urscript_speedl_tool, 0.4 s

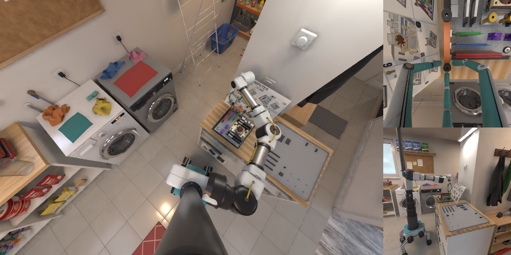R 352 945 586, 0 100 0, -95 1 -32, 32, tips 0 -22 199, 19 11 199, -20 11 200. Base. Camera 1063, 0 93 36, 100 0 0

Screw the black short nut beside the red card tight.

speedl(in_tool([-0.001, -0.001, 0.001, 0.00, 0.00, -2.07]), a=5)
rq_move(220)
set_thumb([0.000, 0.010, 0.000])
set_index([-0.010, -0.005, 0.000])
set_middle([0.013, -0.008, -0.002])
set_base([0.000, 0.000, 0.000])
